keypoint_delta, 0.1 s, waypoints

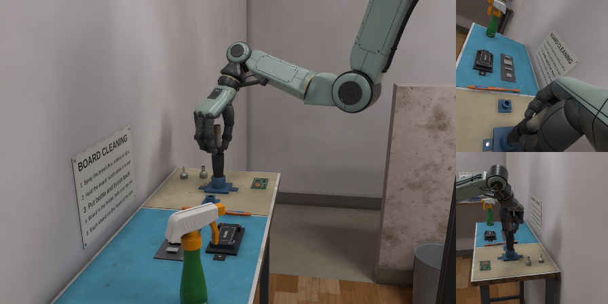R -34 327 1110, 2 100 -1, -72 1 -70, 29, tips 20 32 148, 31 80 150, 8 80 149, -13 48 76. Camera 457, 0 30 95, 100 2 0

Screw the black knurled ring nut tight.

R499500500496500481506499517t501508498i500494498m500494498r500500497
